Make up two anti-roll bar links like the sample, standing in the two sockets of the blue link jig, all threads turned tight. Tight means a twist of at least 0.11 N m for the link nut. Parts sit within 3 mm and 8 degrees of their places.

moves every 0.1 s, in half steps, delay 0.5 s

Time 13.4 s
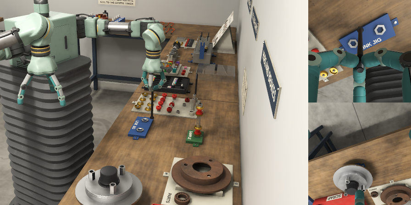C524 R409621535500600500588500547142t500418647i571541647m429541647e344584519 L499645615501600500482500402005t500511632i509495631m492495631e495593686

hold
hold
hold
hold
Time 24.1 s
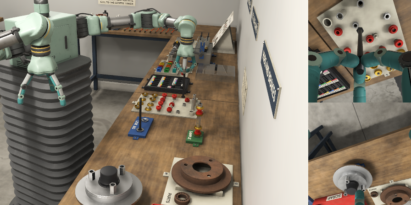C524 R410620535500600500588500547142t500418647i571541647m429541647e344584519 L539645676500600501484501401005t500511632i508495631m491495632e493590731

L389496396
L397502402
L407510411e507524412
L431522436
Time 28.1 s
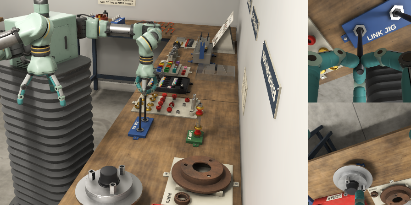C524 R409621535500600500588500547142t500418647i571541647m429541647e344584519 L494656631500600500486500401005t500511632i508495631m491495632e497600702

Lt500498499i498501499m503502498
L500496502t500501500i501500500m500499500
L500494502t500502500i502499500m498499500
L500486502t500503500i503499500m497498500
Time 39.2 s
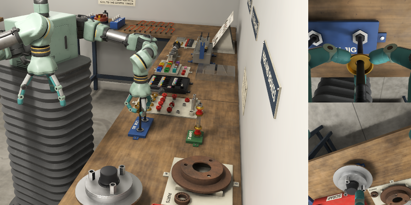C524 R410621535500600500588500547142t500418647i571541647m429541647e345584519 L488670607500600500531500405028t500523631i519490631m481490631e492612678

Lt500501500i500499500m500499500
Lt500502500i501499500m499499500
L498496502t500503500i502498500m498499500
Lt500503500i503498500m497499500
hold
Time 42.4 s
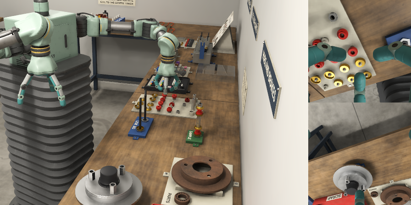C524 R409621535500600500588500547142t500418647i571541647m429541647e344584519 L519663653499600500489499401041t500529632i525485633m475486633e496600719

hold
hold
hold
hold
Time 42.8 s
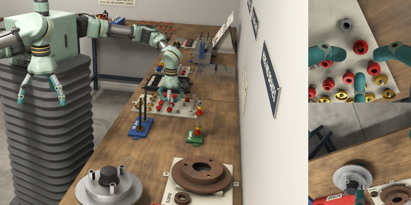C524 R410620535500600500588500547142t500418647i571541647m429541647e344583519 L523680661500600500484500401041t500529632i525485633m475486633e494609724

L500498502
Re508508500 L500504502t500498500i498501499m502501499
L500518500t500494498i492505496m508504496
L498528500t500498500i498502499m502501499
L498530500t500494497i493505496m508504496
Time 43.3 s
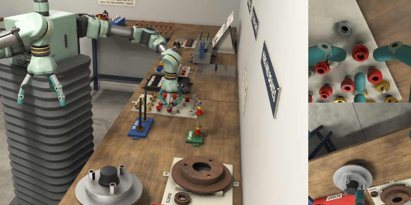C524 R410620535500600500588500547142t500418647i571541647m429541647e344583519 L523684660500600500484500401041t500529632i525485633m475486633e494612724

L498524502t500499501i501500502m500500502
Lt500498499i496502499m504502499
Lt500501502i502498503m497499503
hold
hold
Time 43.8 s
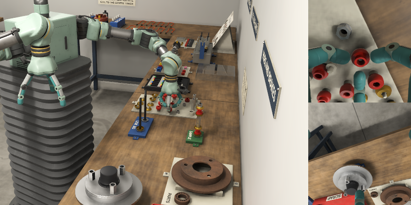C524 R410621535500600500588500547142t500418647i571541647m429541647e345585519 L523687660500600500484500401032t500525632i520488631m480488631e494614724

hold
Lt500494500i496503500m505502500
Lm505502500
Li496503500m505502500
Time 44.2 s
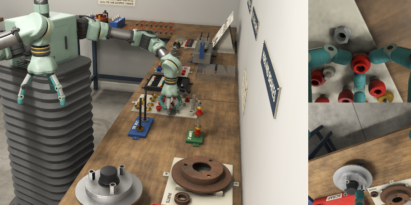C524 R410620535500600500588500547142t500418647i571541647m429541647e345584519 L523690660500600500484500401028t500523632i519489632m481489632e493616723

Lt500501500i499500500m505503500
Lt500499498i496502497m503502497
Lt500492495i489507492m510506492
Lt500489493i485509489m513508489
Lt500490494i487508491m512507491
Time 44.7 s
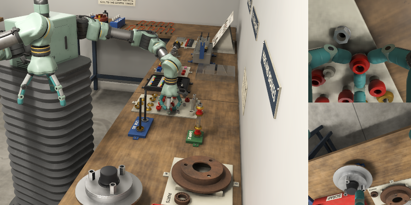C524 R410621535500600500588500547142t500418647i571541647m429541647e345584519 L523690660500600500484500401027t500521633i518489633m481489633e493616723

Li487507492
Lt500491495m512506493
hold
hold
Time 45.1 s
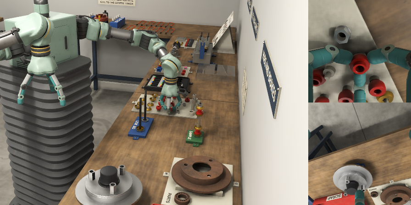C524 R409621535500600500588500547142t500418647i571541647m429541647e345584519 L523690660500600500484500401022t500520632i516491632m485491632e493616723

L500484502
L500470502
L498450498
L492436492
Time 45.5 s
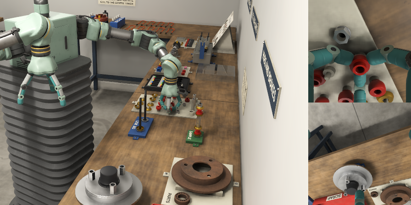C524 R410621535500600500588500547142t500418647i571541647m429541647e345584519 L523690660500600500484500401020t500519632i516491632m485492631e493616723

L478416471
L465400448
L450392427
L444394417
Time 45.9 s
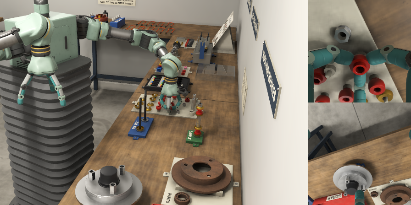C524 R410621535500600500588500547142t500418647i571541647m429541647e345584519 L523688660500600500484500401020t500519632i516491632m485491632e494615723

L441396413
L441398411
L439400409
L439404409
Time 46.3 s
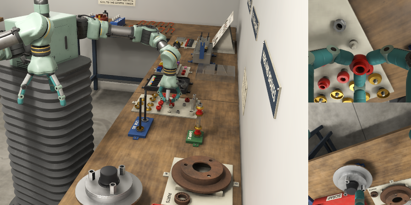C524 R410620535500600500588500547142t500418647i571541647m429541647e345584519 L521675656500600499484499401020t500519632i516491632m485491632e495608722

L433420400502498502500
L430440396e488468385
L430466394e484488387
L435484402498500500500e482502397
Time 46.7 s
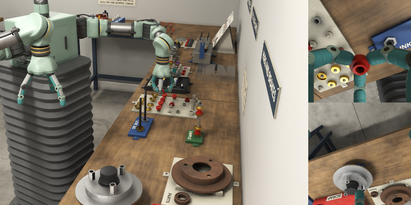C524 R410621535500600500588500547142t500418647i571541647m429541647e345584519 L512659643500600500484500401020t500519632i516491632m485491632e497598711

L448496423
L463500446
L479500473
hold
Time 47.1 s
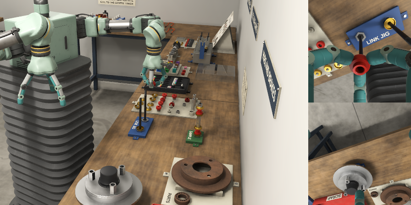C524 R409620535500600500588500547142t500418647i571541647m429541647e345584519 L500643624500600501485501401020t500519632i516491632m485491632e496589694

hold
hold
hold
L498512504
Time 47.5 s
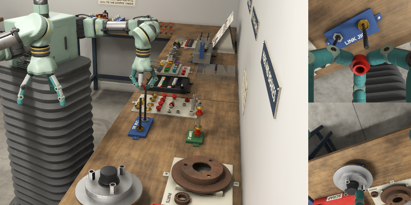C524 R409621534500600500588500547142t500418647i571541647m429541647e345585519 L490641608500600500485500401020t500519632i516491632m485491632e493589679

L498526504
L498540504
L498540504
L498536504i488508492m512507492
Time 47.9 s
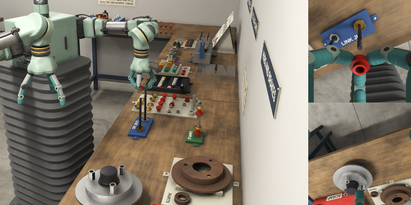C524 R410620535500600500588500547142t500418647i571541647m429541647e345585519 L489641607500600500485500401020t500519632i516491632m485491632e493589677

L498530504
L498530504
L500534504
L500548504
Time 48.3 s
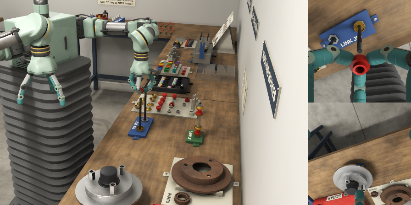C524 R409621535500600500588500547142t500418647i571541647m429541647e345585519 L489645607500600500485500401020t500519632i516491632m485491632e493592677

L500560504
L498568502
L498570502
L498562502
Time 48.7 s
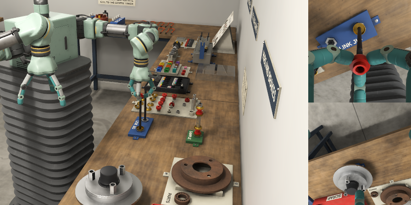C524 R409621535500600500588500547142t500418647i571541647m429541647e345585519 L488651607500600500485500401020t500519632i516492632m485492631e493596677

L498550504
L500528504e496528498
hold
L500500502
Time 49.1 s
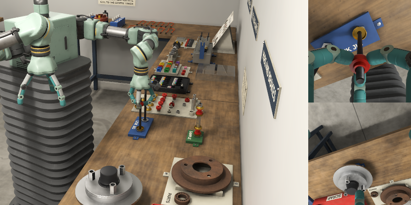C524 R409621535500600500588500547142t500418647i571541647m429541647e345585519 L489661607500600500485500401020t500519632i516492632m485492631e493602678

hold
hold
Lt500493496i491506494m509506494
L498496504t500498499i497502498m503502498
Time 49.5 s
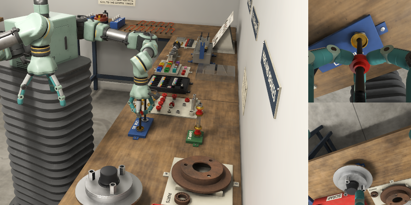C524 R409621535500600500588500547142t500418647i571541647m429541647e345585519 L488671607500600500485500401020t500519632i516492632m485492631e493609678

L498494504t500501500i501500500m499500500
L498490504t500502500i501499500m498499500
L500474504t500503500i502499500m498498500
L500450502t500504500i503498500m497498500
L500412502500502500500t500508500i508495500m493495500
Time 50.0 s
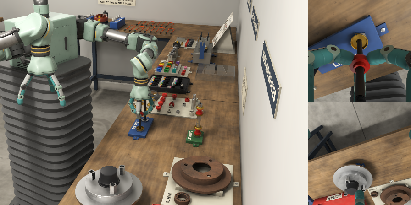C524 R409621535500600500588500547142t500418647i571541647m429541647e345585519 L489672607500600500485500401021t500519632i516492632m485492632e492610678

L498382504500504500500t500506500i506496500
L501360512
L506360528500504500500
L522392565500504500500e511436557
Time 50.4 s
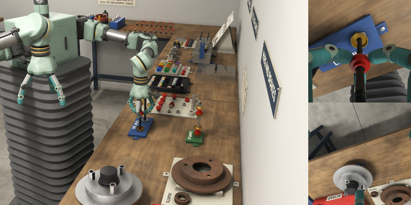C524 R409621535500600500588500547142t500418647i571541647m429541647e345585519 L488670607500600500485500401025t500522632i518491632m483490632e493609678

L536436604500506500500
L547490631i500499500
L551528637500504500500
L547560631502504500500
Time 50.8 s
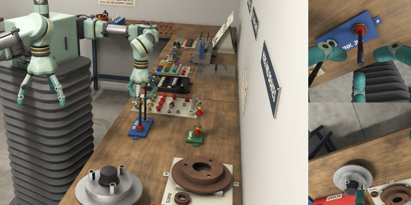C524 R409621535500600500588500547142t500418647i571541647m429541647e345585519 L489653607500600500483500401040t500529632i524487632m477486632e493597678

L544574621
L540586614502504500500
L540590612500504500500
L538598608
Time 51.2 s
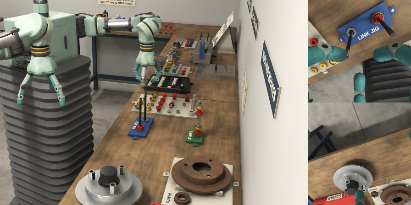C524 R409621535500600500588500547142t500418647i571541647m429541647e345584519 L495640624500600500481500402041t500529632i525486632m476486632e496588692

L535604600500504500500
L524610573
L515610547
L505594520
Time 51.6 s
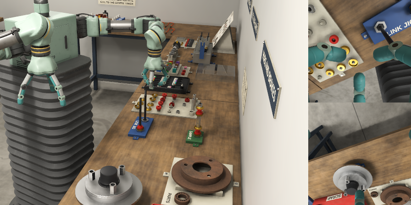C524 R410621535500600500588500547142t500418647i571541647m429541647e344584519 L502651643500600500479500402041t500529632i524486632m476486632e497595713

L502568508
L498536502
hold
hold
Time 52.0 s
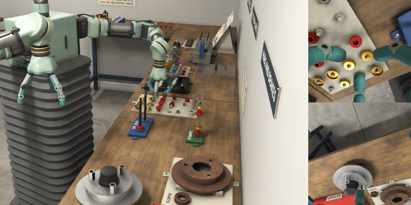C524 R410620535500600500588500547142t500418647i571541647m429541647e344584519 L509672661500600500476500403041t500529632i524486632m476486632e494604729

hold
hold
hold
hold
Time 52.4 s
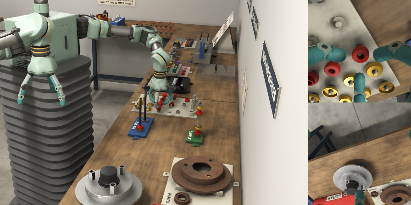C524 R410621535500600500588500547142t500418647i571541647m429541647e345584519 L510683663500600500476500403041t500529632i524486632m476486632e492611730

L500498500
hold
hold
L498496500
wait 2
L498508502t500499500i500501500
L498518502t500495499i495503498m505503498
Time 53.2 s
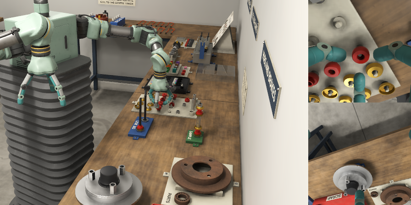C524 R410621535500600500588500547142t500418647i571541647m429541647e344584519 L510684663500600500476500403041t500529632i524486632m476486632e492612730

L498526502t500496500i498502500m502502500
L498524500t500496499i495502498m504503499
Lt500492496i489506494m510506494
L498506502t500499500i498501500m502501500
Lt500495498i493504497m507504497
Lt500503503i505497504m496497504
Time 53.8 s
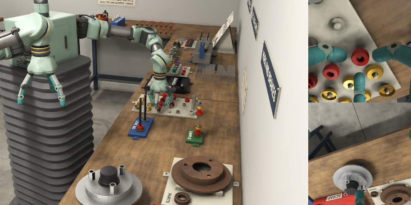C524 R410621535500600500588500547142t500418647i571541647m429541647e344584519 L510685662500600500476500403036t500526632i523487632m478487631e492612730

Li505497504m495497504
Lm495497504
Lt500495498i493504497m507504497
Lt500488494i484509490m516509490
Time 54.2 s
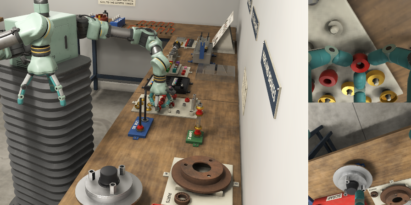C524 R410621535500600500588500547142t500418647i571541647m429541647e344584519 L510688662500600500476500403024t500521630i516490629m483490629e492614729

Lt500494500i496503500m504503500
Lt500500501i499501500m501500500
Lt500494497i492505495m509505495
Lt500489492i484509487m516509487
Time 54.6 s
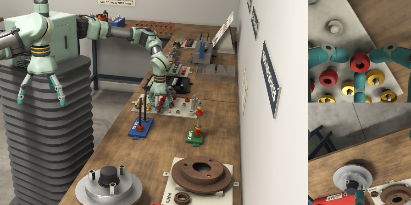C524 R410621535500600500588500547142t500418647i571541647m429541647e344584519 L510688662500600500476500403032t500524633i521488633m479488633e492614729

Lt500487492i483510487m517510487
Lt500488492
Lm517509487
hold
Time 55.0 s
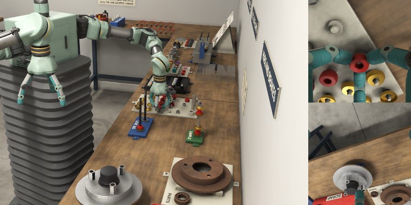C524 R410621535500600500588500547142t500418647i571541647m429541647e344584519 L510688662500600500476500403023t500519632i517490632m484490632e492614729

hold
L500484500
L500470500e502494500
L498450498
L494434494
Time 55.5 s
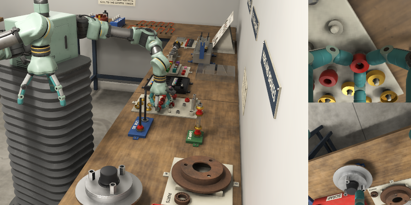C524 R410621535500600500588500547142t500418647i571541647m429541647e344584519 L510688662500600500476500403021t500519631i516490631m484491631e492614729

L487410477
L482390457
L475378437
L470376426
L468378422
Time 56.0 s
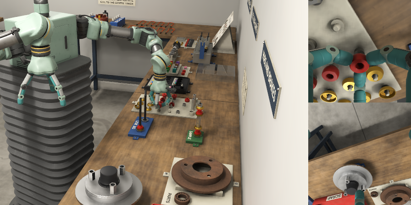C524 R410621535500600500588500547142t500418647i571541647m429541647e345584519 L510685662500600500476500403021t500519631i516490631m484491631e492613730

L468382420
L465394410
L459410398
L454440381500498500500
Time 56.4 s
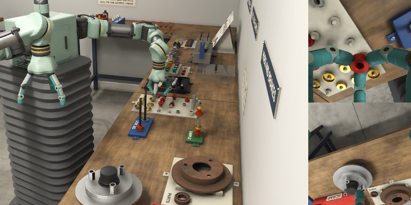C524 R410620535500600499588500547142t500418647i571541647m429541647e345584519 L508670657500600500476500403021t500519631i516490631m484491631e495604725

L451468373
L451490375
L456498387e480506381
L465500414
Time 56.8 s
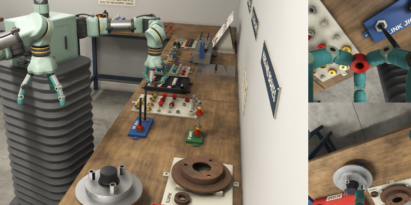C524 R410621535500600500588500547142t500418647i571541647m429541647e345584519 L502647642500600500476500403021t500519631i516490631m484491631e497592712

L475500441m518508487
L486500471
hold
hold
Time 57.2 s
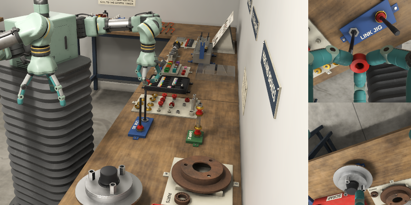C524 R409621535500600500588500547142t500418647i571541647m429541647e345584519 L495640623500600501477501403021t500519631i516490631m484491631e496587690

hold
hold
hold
hold
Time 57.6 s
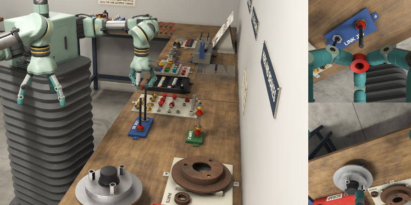C524 R409621534500600500588500547142t500418647i571541647m429541647e345584519 L489640607500600501477501403021t500518631i516490631m484491631e493587677

hold
hold
L498498506
hold
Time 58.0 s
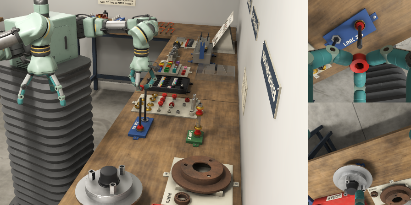C524 R410621535500600500588500547142t500418647i571541647m429541647e345584519 L489640607500600500477500403021t500518631i516490631m484491631e493588677

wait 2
L498512502
L498526502
L498538502
L498538504
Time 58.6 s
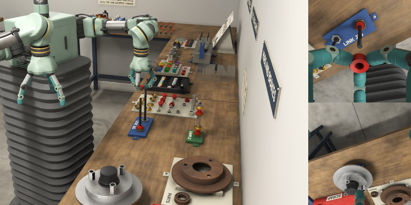C524 R409621535500600500588500547142t500418647i571541647m429541647e345584519 L489640607500600500477500403021t500518631i516490631m484491631e493588677

L500534504
L498530504
L498532502
L498540502
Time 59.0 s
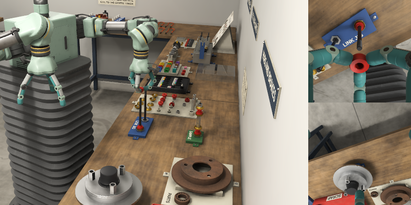C524 R409621535500600500588500547142t500418647i571541647m429541647e345584519 L488643607500600500477500403021t500518631i516490631m484491631e493589677

L500554502
L500564504m518507487
L500572504
L498572504
